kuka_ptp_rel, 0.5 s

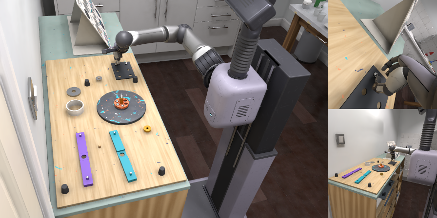R joints 139 96 45 110 -129 -104 99, 381 -484 34, 0 0 -100, 1 -100 0, 12, tips 15 22 90, 14 57 92, 5 36 62, -8 34 56. Torso joints 720. Base. Camera 615 756 898, -28 -69 -67, -95 30 9

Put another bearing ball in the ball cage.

PTP_REL {A1 -0.64, A2 -0.04, A3 -0.81, A4 -0.21, A5 -0.28, A6 1.01, A7 0.96}
